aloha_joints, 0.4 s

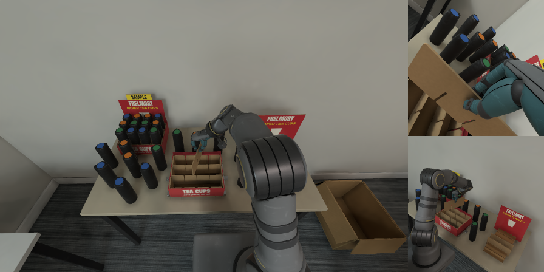R joints -35 20 -30 104 -123 -59 80, 463 169 1009, -1 2 -100, 25 97 2, 0, tips 12 34 104, 16 44 105, 4 44 105. Torso joints 568. Base. Camera 20 157 1542, 70 -2 -71, -2 -100 0
[-0.603, 0.354, -0.529, 1.807, -2.151, -1.023, 1.400, 0.00, 0.012, 0.034, 0.104, 0.016, 0.044, 0.105, 0.004, 0.044, 0.105, 0.568, 0.000, 0.000, 0.000]

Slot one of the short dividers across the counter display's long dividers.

[-0.607, 0.646, -0.392, 1.604, -2.045, -1.037, 1.240, 0.00, 0.012, 0.048, 0.099, 0.016, 0.034, 0.100, 0.004, 0.040, 0.103, 0.568, 0.000, 0.000, 0.000]
